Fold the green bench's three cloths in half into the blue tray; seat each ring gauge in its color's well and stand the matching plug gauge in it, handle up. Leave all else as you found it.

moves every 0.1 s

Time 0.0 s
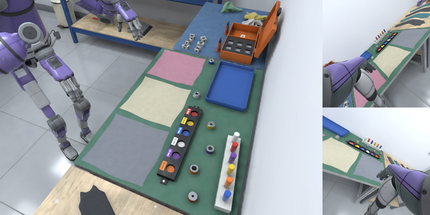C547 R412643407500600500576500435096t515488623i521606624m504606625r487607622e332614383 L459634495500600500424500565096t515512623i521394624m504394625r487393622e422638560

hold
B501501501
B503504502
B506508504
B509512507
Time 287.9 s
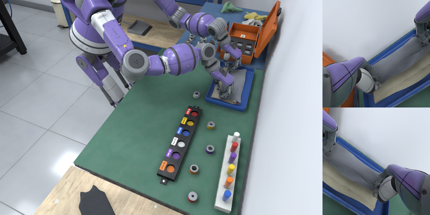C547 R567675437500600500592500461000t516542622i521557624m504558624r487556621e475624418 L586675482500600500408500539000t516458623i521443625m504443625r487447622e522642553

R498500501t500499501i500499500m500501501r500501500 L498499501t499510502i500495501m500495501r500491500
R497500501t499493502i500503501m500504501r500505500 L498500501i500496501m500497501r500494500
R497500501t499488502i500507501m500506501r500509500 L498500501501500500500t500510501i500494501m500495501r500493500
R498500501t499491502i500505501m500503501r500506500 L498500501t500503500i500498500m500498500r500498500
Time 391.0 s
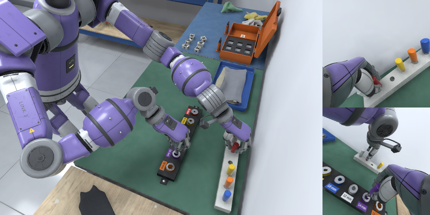C547 R512661357506600497592493461012t515535624i523562625m506561626r490543556e426624322 L563669359506600498408507539012t515465623i523440625m507437625r490458556e496613432

Rm500494497
hold
hold
hold
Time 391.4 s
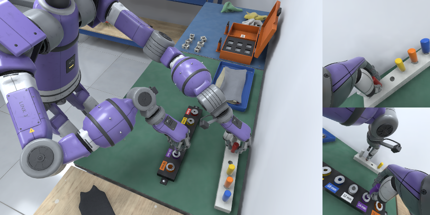C547 R512661357506600497592493461012t515535624i523562625m506560625r490543556e426624322 L563669359506600498408507539012t515465623i523440625m507437625r490458556e496613432

L500499500
L500497500e503495504
L500495501e505495505
L500494501e504496504
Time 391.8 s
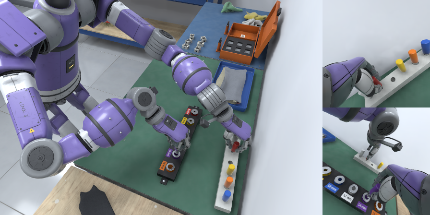C547 R512661357506600497592493461012t515535624i523562625m506560625r490543556e426624322 L563668359507600498408507539012t515465623i523440625m507437625r490458556e498612433

L500495500e501497502
L500494499
L500494500
L500494500
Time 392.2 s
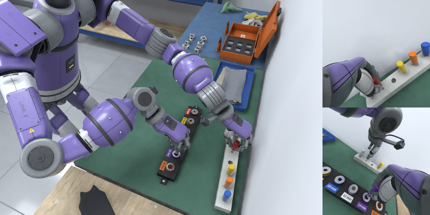C547 R512661357506600497592493461012t515535624i523562625m506560625r490543556e426624322 L563666359506600498408507539012t515465623i523440625m507437625r490458556e498611434

L500493500
L500493500
L500494500
L500494500
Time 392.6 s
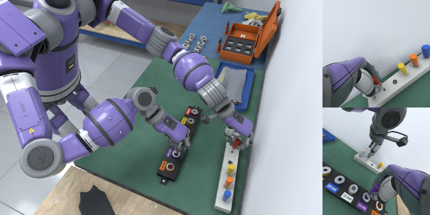C547 R512661357506600497592493461012t515535624i523562625m506560625r490543556e426624322 L563663359506600498408507539012t515465623i523440625m507437625r490458556e499610434

L500494500
L499494501
L496495502
L493496504
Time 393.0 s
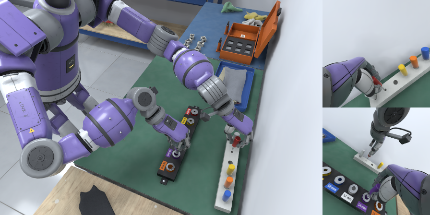C547 R512661357506600497592493461012t515535624i523562625m506560625r490543556e426624322 L562661359507600498408507539012t515465623i523440625m507437625r490458556e500610436

L491498506
L488498509
L486498512
L486499516
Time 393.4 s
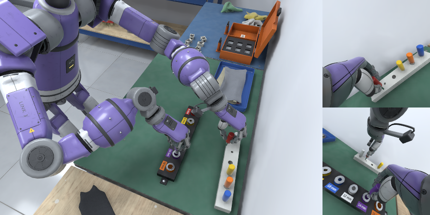C547 R512661357506600497592493461012t515535624i523562625m506560625r490543556e426624322 L557660363507600498408507539012t515465623i523440625m507437625r490458556e502613443

L487500519
L488500521
L489500523
L489500524
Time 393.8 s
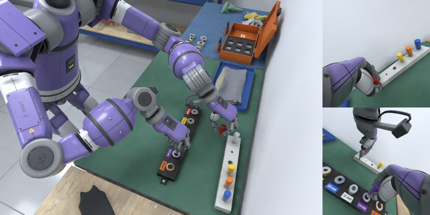C547 R512661357506600497592493461012t515535624i523562625m506560625r490543556e426624322 L552660373507600498408507539012t515465623i523440625m507437625r490458556e504617455

L488500524
L488500524
L489500524
L489500524
